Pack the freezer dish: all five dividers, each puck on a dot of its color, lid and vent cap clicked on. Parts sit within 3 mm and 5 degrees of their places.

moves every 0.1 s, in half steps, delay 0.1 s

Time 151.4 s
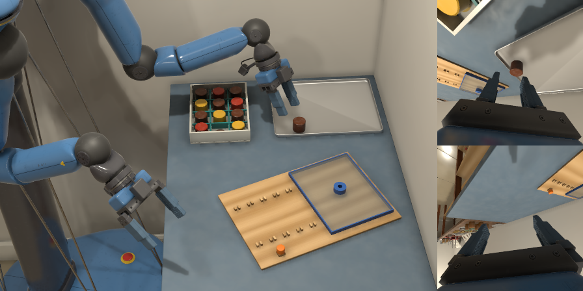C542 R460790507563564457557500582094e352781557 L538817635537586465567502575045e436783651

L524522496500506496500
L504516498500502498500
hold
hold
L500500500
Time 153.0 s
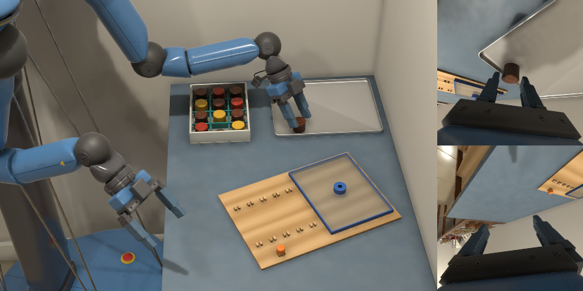C542 R460790507563564457557500582094e352781557 L544827633538585463570500571045e442781652

L500498500500500500496
hold
L500500500500500500497
hold
L500500500500500500497
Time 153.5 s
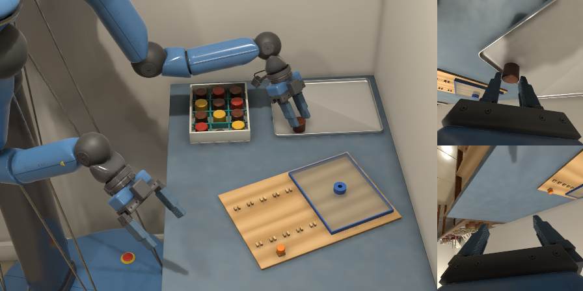C542 R460790507563564457557500582094e352781557 L544827633538585463570500571038e442781652

hold
L500498500500500500497
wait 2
L500480500
L498456500500502500500
L484434499502508502500
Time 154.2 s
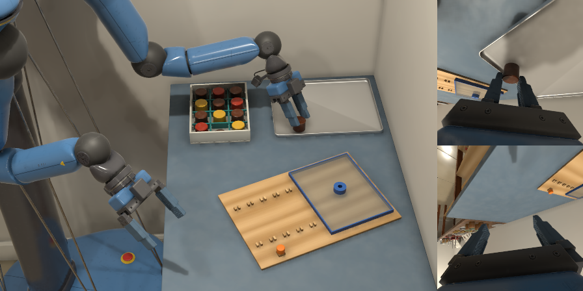C542 R460790507563564457557500582094e352781557 L544825633538585463570500571034e442781652

L464426499504516502500
L436446496504526502500
L414474494504534502500
L404494495502540502500
L404500495502542504500
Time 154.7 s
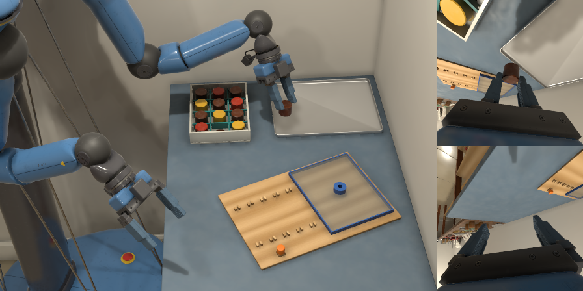C542 R460790507563564457557500582094e352781557 L531810633529587459582499557034e438783652

L406502495500542504500
L406502495498542502500
L402502495498540500500
L400504495496538500500
L406510495494534501500
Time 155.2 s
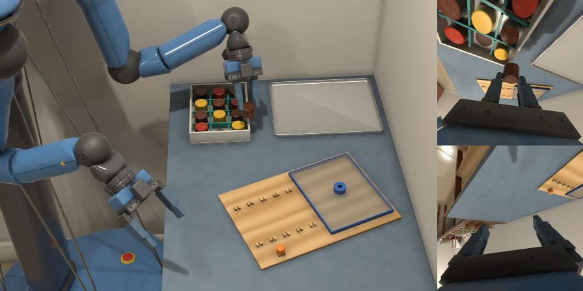C542 R460790507563564457557500582094e352781557 L505810631511587451598500522034e424786652

L418516494494528501500
L448522497498518500500
L476524500500510500500
L492516499
hold
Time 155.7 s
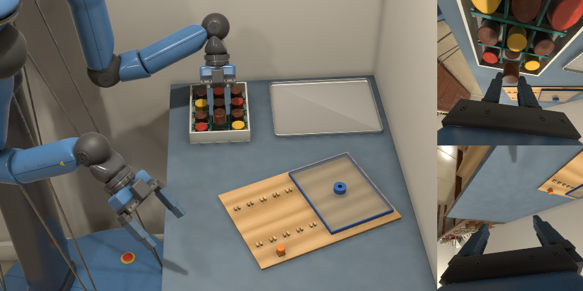C542 R459790507563564457557500582094e352781557 L488815631500585448600500500034e412787651

hold
hold
L500500500
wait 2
L500510500
L500522500498498500500
